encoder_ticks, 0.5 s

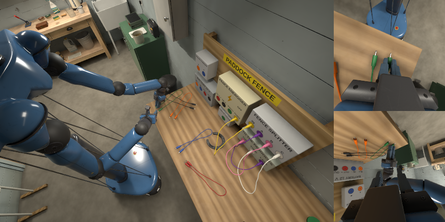R joints -14 -13 120 40 -68 132, 433 5 185, 42 71 -57, -86 50 -1, 42. L joints -3 30 48 7 -103 -164, 500 166 18, -43 -10 -90, -22 98 0, 11. Torso joints 803. Base. Camera 410 -593 1024, 11 55 -83, 90 -41 -15
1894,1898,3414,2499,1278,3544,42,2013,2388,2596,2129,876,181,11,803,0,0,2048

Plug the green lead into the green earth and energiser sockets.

1893,1898,3414,2499,1278,3545,42,2051,2464,2511,2192,834,257,0,803,0,0,2048
